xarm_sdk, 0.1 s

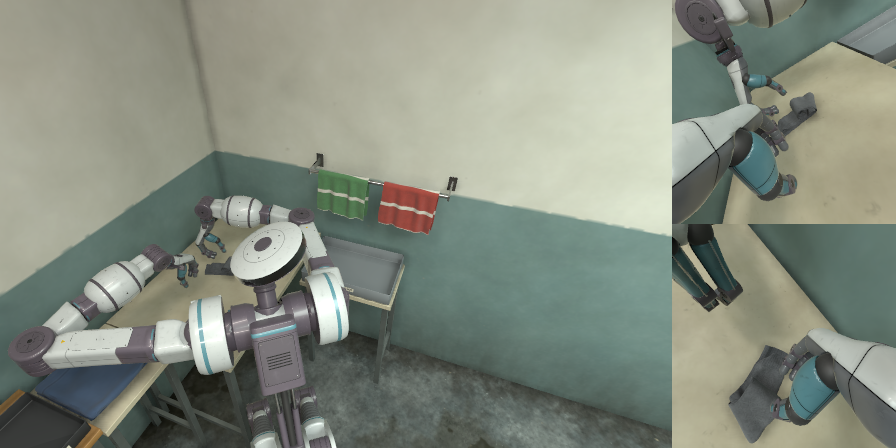R 753 172 897, -17 -48 -86, 29 81 -51, 45, tips 21 25 153, 30 91 155, 6 90 155. L 575 297 921, 0 0 -100, -89 46 0, 44, tips 22 -26 153, 30 -90 155, 6 -91 154. Base. Camera -735 39 2093, 77 -24 -59, -30 -95 1
right.set_servo_cartesian([753.0, 172.0, 897.0, -149.3, 0.0, 160.3])
right.set_gripper_position(321)
right.move_thumb(21.5, 25.3, 153.1)
right.move_index(30.0, 90.6, 154.6)
right.move_middle(5.8, 90.5, 154.5)
left.set_servo_cartesian([575.5, 297.5, 921.1, -180.0, 0.1, -117.7])
left.set_gripper_position(316)
left.move_thumb(21.5, -25.8, 153.2)
left.move_index(29.6, -90.3, 154.6)
left.move_middle(5.6, -90.6, 154.0)
base.move(0.0, 0.0, 0.0)

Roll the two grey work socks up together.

right.set_servo_cartesian([749.7, 162.1, 900.8, -157.8, 0.0, 158.3])
right.set_gripper_position(323)
right.move_thumb(21.5, 25.1, 152.9)
right.move_index(30.0, 91.3, 154.8)
left.set_servo_cartesian([575.9, 297.4, 921.3, -180.0, 0.1, -117.7])
left.move_thumb(21.0, -26.5, 153.2)
left.move_index(29.7, -90.8, 154.6)
base.move(0.1, 0.0, 0.0)
